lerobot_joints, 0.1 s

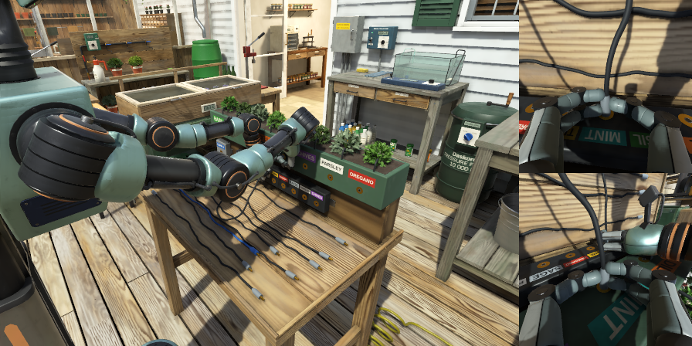R joints 55 -11 48 31 -86 -77, 690 16 172, 17 63 -76, -3 77 64, 5, tips 0 -13 130, 12 7 131, -12 9 132. L joints 56 -9 34 -1 -82 -84, 689 116 50, 14 -10 -99, 3 99 -10, 5, tips 0 12 130, 12 -9 130, -12 -10 132. Torso joints 708. Base. Camera 29 -704 629, 55 69 -47, 77 -63 -3
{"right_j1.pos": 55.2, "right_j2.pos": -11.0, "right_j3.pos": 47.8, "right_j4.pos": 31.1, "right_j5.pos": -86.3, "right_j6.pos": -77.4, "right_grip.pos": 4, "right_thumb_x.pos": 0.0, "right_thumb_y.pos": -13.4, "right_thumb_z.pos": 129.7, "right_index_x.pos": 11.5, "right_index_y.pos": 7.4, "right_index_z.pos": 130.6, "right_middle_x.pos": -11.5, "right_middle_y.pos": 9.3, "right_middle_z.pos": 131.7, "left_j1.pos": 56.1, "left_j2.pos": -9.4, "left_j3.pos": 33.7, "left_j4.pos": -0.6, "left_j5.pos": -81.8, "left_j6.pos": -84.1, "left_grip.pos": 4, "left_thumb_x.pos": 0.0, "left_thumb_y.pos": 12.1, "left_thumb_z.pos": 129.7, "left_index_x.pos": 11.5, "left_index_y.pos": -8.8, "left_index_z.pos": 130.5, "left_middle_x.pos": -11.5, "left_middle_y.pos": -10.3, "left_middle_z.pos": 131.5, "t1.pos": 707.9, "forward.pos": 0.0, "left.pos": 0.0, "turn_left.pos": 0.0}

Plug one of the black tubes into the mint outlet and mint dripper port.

{"right_j1.pos": 52.8, "right_j2.pos": -11.3, "right_j3.pos": 52.6, "right_j4.pos": 30.2, "right_j5.pos": -87.8, "right_j6.pos": -76.4, "right_grip.pos": 0, "right_thumb_x.pos": 0.0, "right_thumb_y.pos": 10.0, "right_thumb_z.pos": 111.0, "right_index_x.pos": 11.5, "right_index_y.pos": -12.3, "right_index_z.pos": 116.4, "right_middle_x.pos": -11.5, "right_middle_y.pos": -13.0, "right_middle_z.pos": 116.4, "left_j1.pos": 52.4, "left_j2.pos": -9.8, "left_j3.pos": 41.1, "left_j4.pos": -1.4, "left_j5.pos": -84.8, "left_j6.pos": -84.3, "left_grip.pos": 0, "left_thumb_x.pos": 0.0, "left_thumb_y.pos": -11.8, "left_thumb_z.pos": 109.8, "left_index_x.pos": 11.5, "left_index_y.pos": 10.8, "left_index_z.pos": 116.7, "left_middle_x.pos": -11.5, "left_middle_y.pos": 12.6, "left_middle_z.pos": 115.6, "t1.pos": 708.1, "forward.pos": 0.9, "left.pos": 0.0, "turn_left.pos": 0.0}
